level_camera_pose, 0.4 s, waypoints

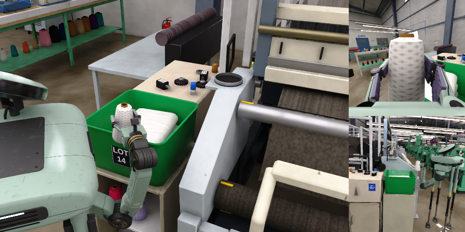R -198 619 1093, -41 -14 90, 91 7 42, 73. Camera 1730, 0 49 87, 100 0 0
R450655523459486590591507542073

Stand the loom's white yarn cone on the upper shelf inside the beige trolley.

R426686523444477579581502558054
